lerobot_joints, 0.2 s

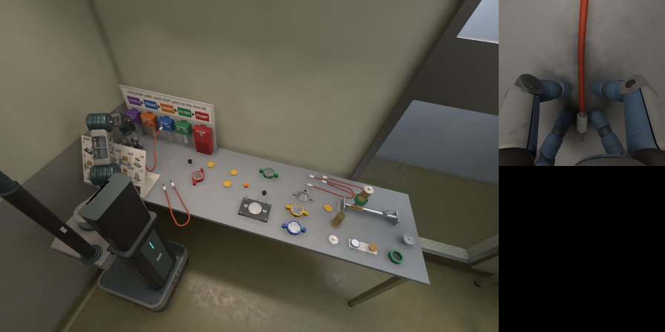R joints 94 -29 36 96 -2 46 -77, 243 -549 18, 3 -2 -100, 97 24 3, 45, tips 0 -32 157, 32 0 157, 0 32 158, -32 0 157. Torso joints 593. Base. Camera -811 337 1183, 15 -65 -75, -96 -29 6
{"j1.pos": 93.6, "j2.pos": -29.2, "j3.pos": 36.4, "j4.pos": 95.6, "j5.pos": -1.8, "j6.pos": 46.1, "j7.pos": -77.1, "grip.pos": 28, "thumb_x.pos": 0.0, "thumb_y.pos": -31.9, "thumb_z.pos": 157.2, "index_x.pos": 31.7, "index_y.pos": 0.0, "index_z.pos": 157.2, "middle_x.pos": 0.0, "middle_y.pos": 31.6, "middle_z.pos": 157.7, "ring_x.pos": -31.8, "ring_y.pos": 0.0, "ring_z.pos": 157.4, "t1.pos": 592.8, "forward.pos": 0.0, "left.pos": 0.0, "turn_left.pos": 0.0}

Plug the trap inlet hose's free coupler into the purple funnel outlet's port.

{"j1.pos": 93.6, "j2.pos": -29.3, "j3.pos": 36.7, "j4.pos": 95.9, "j5.pos": -1.9, "j6.pos": 45.4, "j7.pos": -77.0, "grip.pos": 27, "thumb_x.pos": 0.0, "thumb_y.pos": -29.8, "thumb_z.pos": 157.2, "index_x.pos": 29.7, "index_y.pos": 0.0, "index_z.pos": 157.3, "middle_x.pos": 0.0, "middle_y.pos": 28.6, "middle_z.pos": 157.7, "ring_x.pos": -29.2, "ring_y.pos": 0.0, "ring_z.pos": 157.4, "t1.pos": 592.4, "forward.pos": 0.0, "left.pos": 0.0, "turn_left.pos": 0.0}
